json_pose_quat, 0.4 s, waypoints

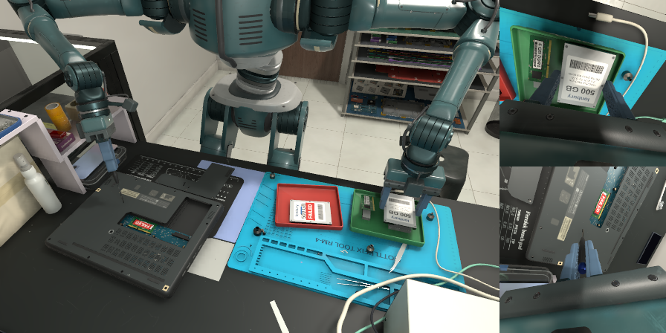R 414 -197 129, 33 26 -91, 73 55 42, 10. L 245 475 41, 3 1 -100, -4 100 0, 69. Base. Camera 824 327 625, -69 -28 -67, -35 94 -3
{"right": {"position": [0.414, -0.197, 0.129], "rotation": [0.091, 0.434, 0.875, 0.192], "gripper": 0.010}, "left": {"position": [0.245, 0.475, 0.041], "rotation": [0.014, -0.018, 1.000, 0.003], "gripper": 0.069}, "base": [0.000, 0.000, 0.000]}

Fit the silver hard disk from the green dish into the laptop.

{"right": {"gripper": 0.000}, "left": {"position": [0.261, 0.432, 0.075], "rotation": [0.015, -0.018, 1.000, 0.002], "gripper": 0.063}}
